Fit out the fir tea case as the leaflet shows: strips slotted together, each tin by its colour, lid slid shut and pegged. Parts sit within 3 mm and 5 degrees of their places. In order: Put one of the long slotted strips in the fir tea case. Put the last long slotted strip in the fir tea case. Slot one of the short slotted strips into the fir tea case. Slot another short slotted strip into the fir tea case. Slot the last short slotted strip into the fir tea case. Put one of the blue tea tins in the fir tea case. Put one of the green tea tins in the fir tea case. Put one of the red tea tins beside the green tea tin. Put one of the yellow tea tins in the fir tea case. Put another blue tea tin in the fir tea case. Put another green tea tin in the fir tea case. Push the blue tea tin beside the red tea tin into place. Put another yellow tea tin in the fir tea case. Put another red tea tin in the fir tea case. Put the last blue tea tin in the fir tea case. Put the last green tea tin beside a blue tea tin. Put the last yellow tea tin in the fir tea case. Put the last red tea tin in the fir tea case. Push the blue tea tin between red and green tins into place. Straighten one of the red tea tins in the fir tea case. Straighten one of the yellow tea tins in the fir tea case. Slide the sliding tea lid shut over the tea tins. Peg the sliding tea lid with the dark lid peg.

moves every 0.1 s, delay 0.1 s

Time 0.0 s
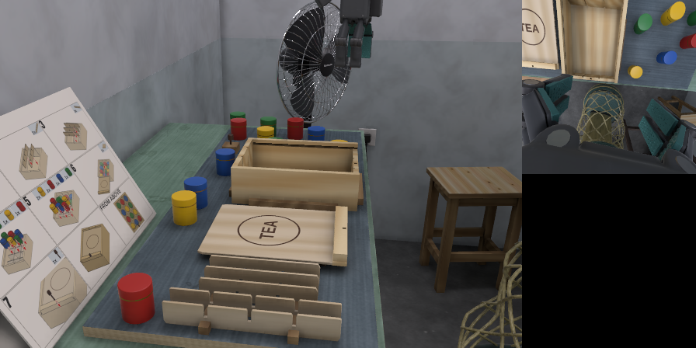C522 R549544517500600499534500594112e630424580

hold
B501500504
B502500515
B504500529
R499501498 B506500543
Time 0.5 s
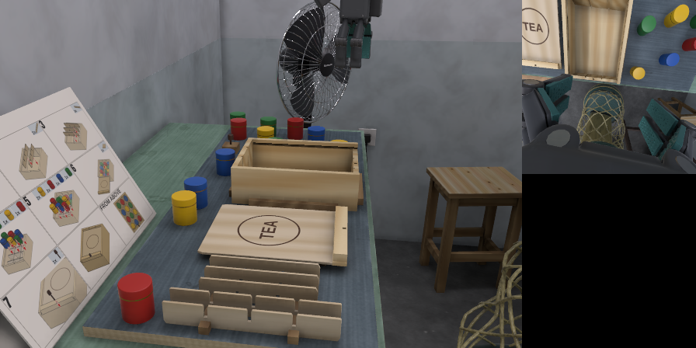C522 R548544514500600499531501595112e628424579

B507500554
R499500498 B508501564
B509501570
B510501572
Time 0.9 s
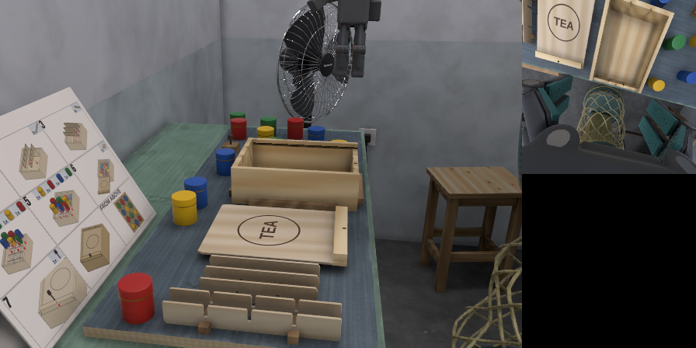C522 R543544489500600499514501599112e612424569

B510501572
B509501568
B508501562
B507501552
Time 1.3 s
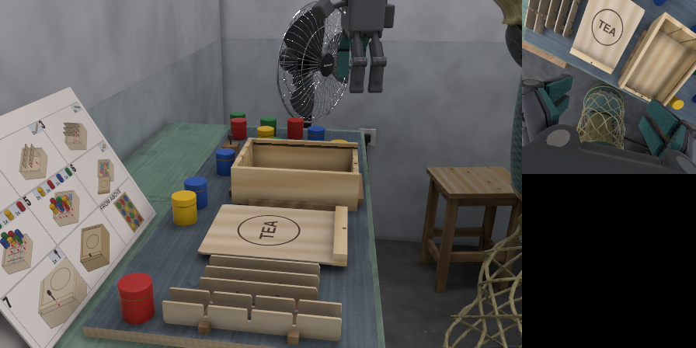C522 R542544460501600500493500600112e593424552

B506500540
B504500526
R501499502 B501500512
R501499503
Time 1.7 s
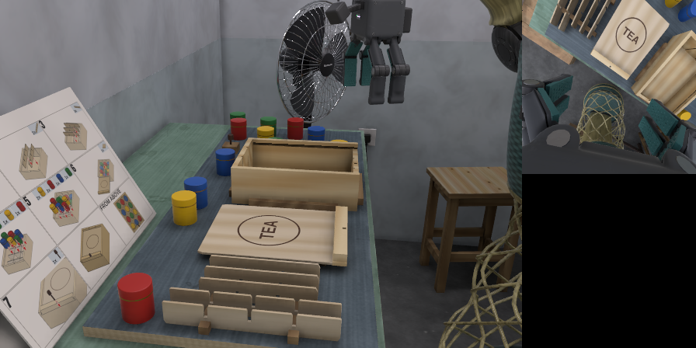C522 R544544445501600500483500599112e584424540

hold
hold
hold
R500500499
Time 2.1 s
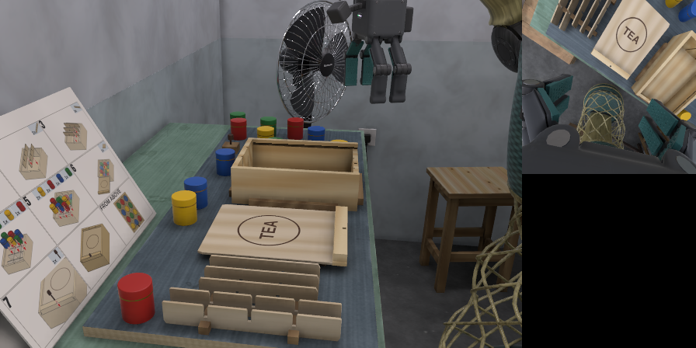C522 R544544445501600500483500599112e584424540

hold
hold
hold
hold
R497503495500501500460
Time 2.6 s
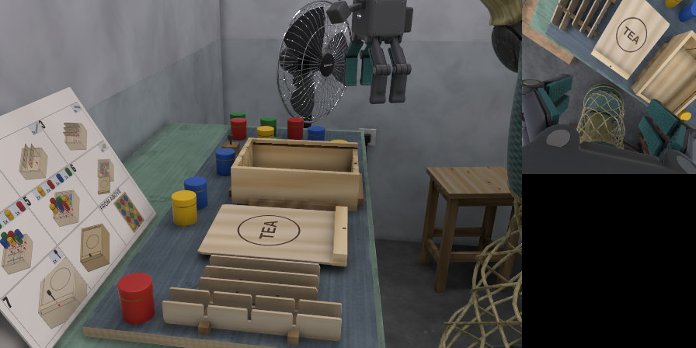C522 R544544445501600500483500599112e584424540

R491506489500502500460
R483513480500503500460
R476518471500505500460
R471522465500506500466e478520461
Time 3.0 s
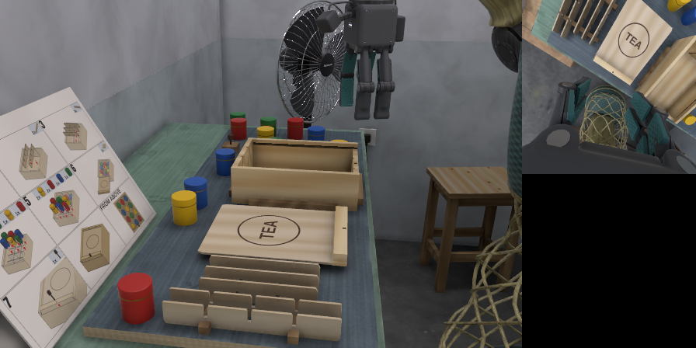C522 R539548439501600500487500599065e581426534

R468523462500506501500e477523460
R467524462500506501500
R468523462499506501500
R468524461499506501500
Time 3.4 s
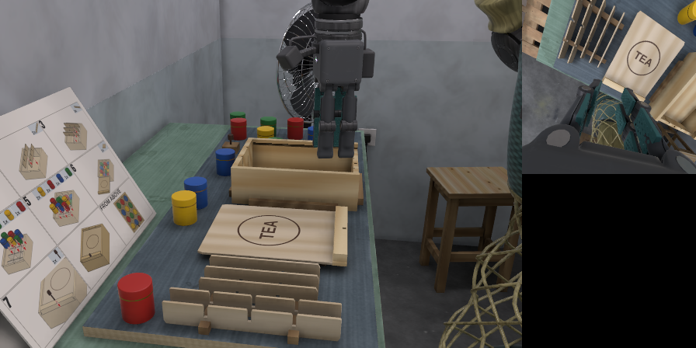C522 R525558423501600501496499600036e571436517

R468524461499506501500
R467524461499507501500e482535462
R467524461500507501500e482538464
R468525462500506501500
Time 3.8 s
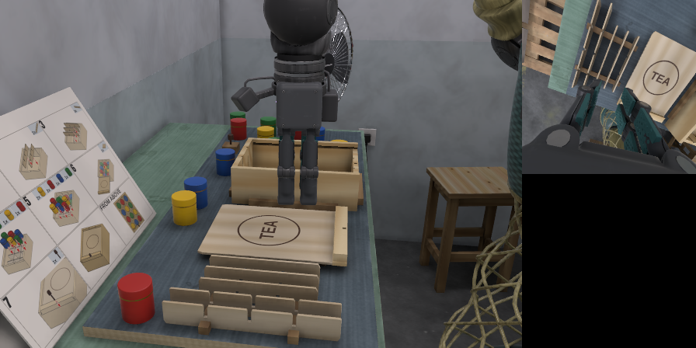C522 R511569406501600500506499600036e563450499

R470528463499506501500
R474533469499505502500e486542471
R479536476499504502500e481544482
R487531485e484534491
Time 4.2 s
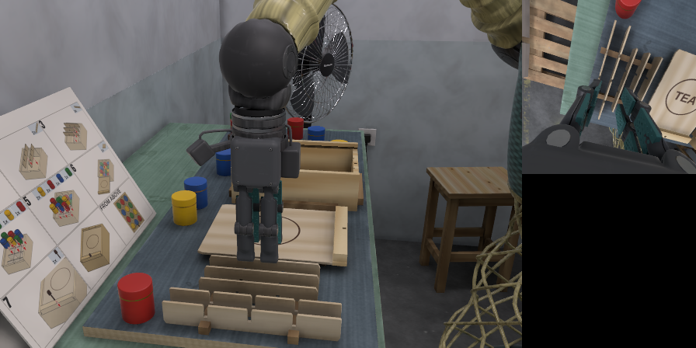C522 R499582391501600501514499599036e556468484

R494524493499501501500e490521495
R498514498e496509497
R499508500
hold
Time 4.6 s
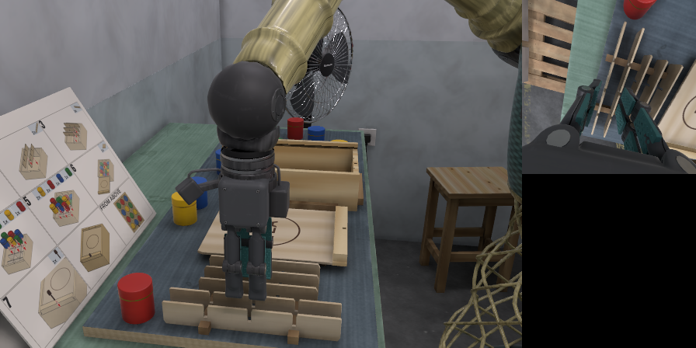C522 R496591388500600500515500599036e552479481

R500501500
hold
hold
hold
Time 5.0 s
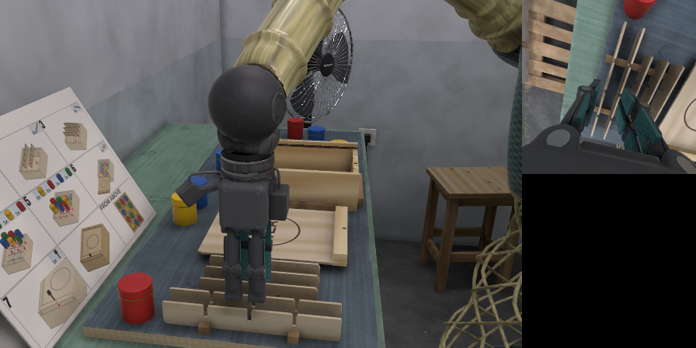C522 R496592388500600500515500599036e551480481

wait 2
R501504498500500500484e497505500
R501510497e494511501
R500517496e491517501
R500521496e492518498
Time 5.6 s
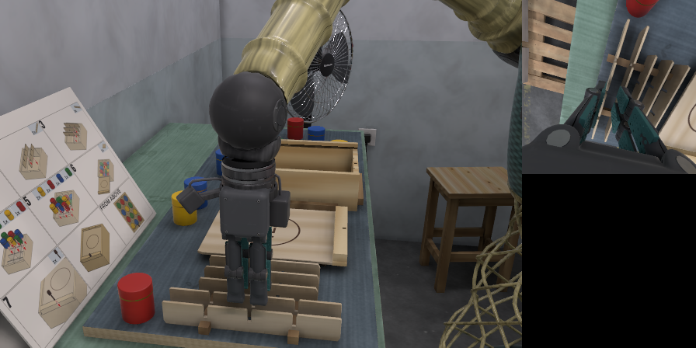C522 R497595388500600500515500599020e550482481

R501519497e495514496
R501516499
R500510500
R500506500
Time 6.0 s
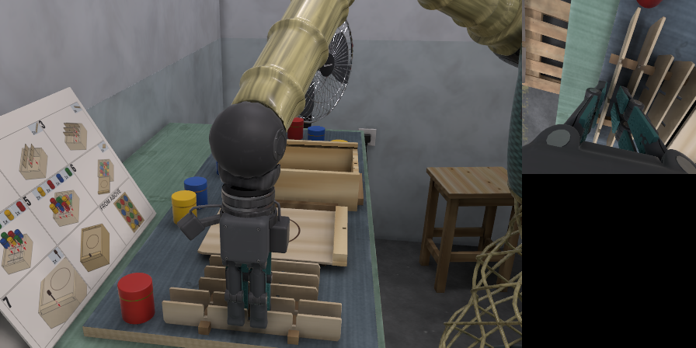C522 R497602387500600500515500599020e548488480

R500502500
hold
R500500501500500500480
hold
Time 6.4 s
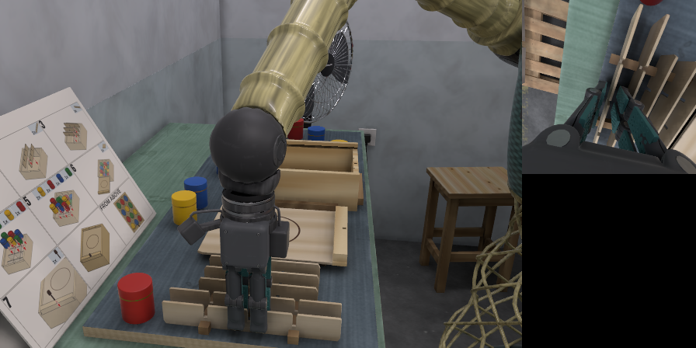C522 R497603386500600500515500599020e548489480

R500500500
hold
hold
hold
R501493500
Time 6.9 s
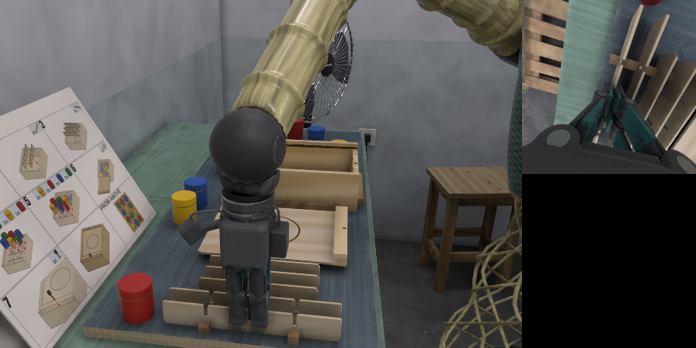C522 R497604387500600500515500599003e548489480

R501485500
R501475500
R501468501
R501459507e505475514
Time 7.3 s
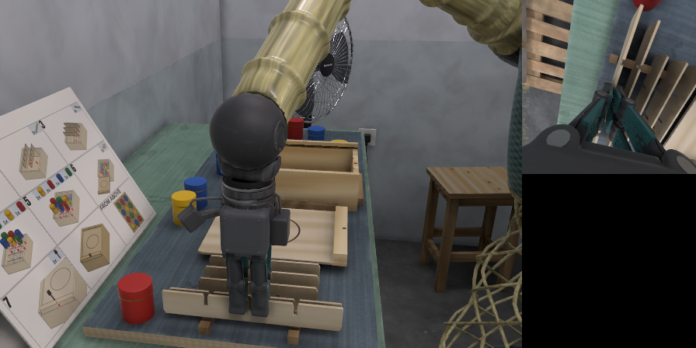C522 R497598387500600500515500599003e549485481

R503456516e504470521
R506463531e504465531
R509475544e503464539
R510488552e502467543
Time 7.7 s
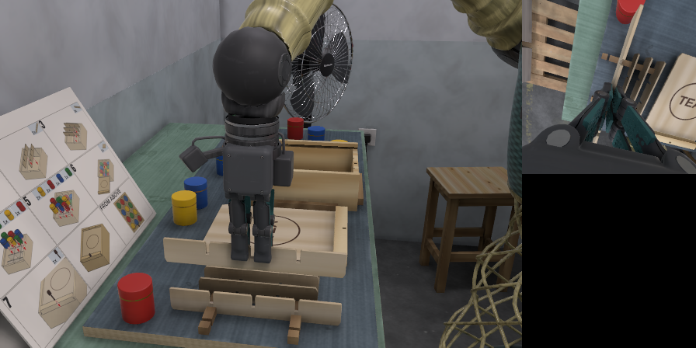C522 R498581394499600500515500599003e551472490

R510496555501500499500e501472543
R511500556e502476542
R511500555e504477542
R511500556e504479542
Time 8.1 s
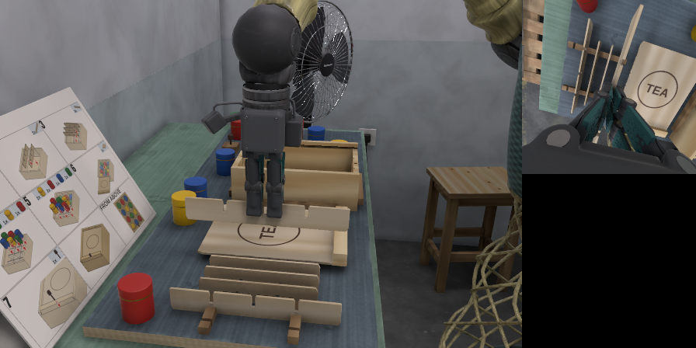C522 R502577417500600500515501599003e552458508

R511500556e505481542
R511500555e507482542
R511501556e508484542
R511500555e509486542
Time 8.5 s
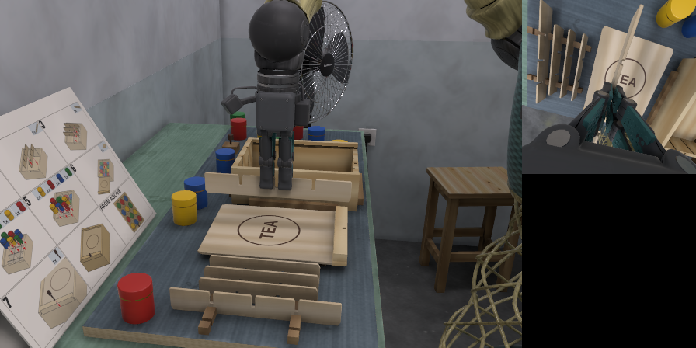C522 R507577441500600499515501599003e555449527

R511500555e510487542
R511500555e512488542
R511500555e513489542
R511500556e514490542
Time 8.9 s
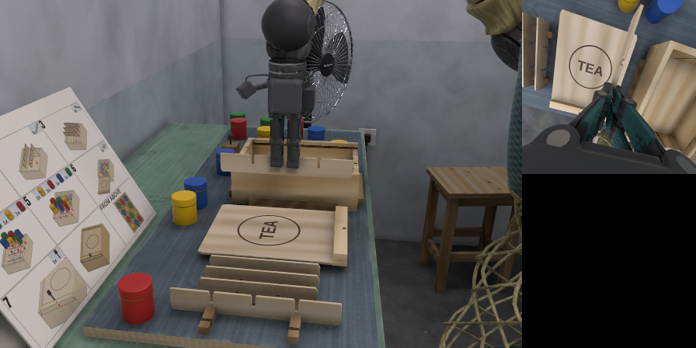C522 R512578465500600499515501599003e559443546

R511500555e515491542
R511500555e516493542
R511500555e518495542
R510501553e518497541
